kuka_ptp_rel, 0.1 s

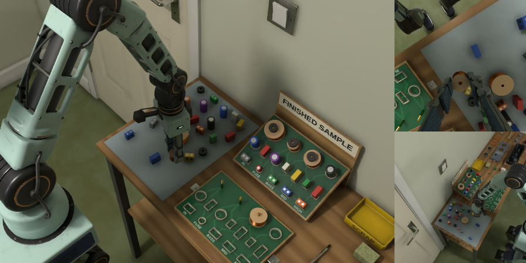R joints -1 33 3 124 -4 23 22, 422 23 81, 0 0 -100, 26 97 0, 33. Torso joints 391. Base. Camera -57 -614 1131, 42 48 -77, 74 -67 -1

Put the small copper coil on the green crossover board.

PTP_REL {A1 3.44, A2 0.04, A3 0.19, A4 -0.99, A5 -0.16, A6 0.93, A7 -3.17}
GRIP(0.0)
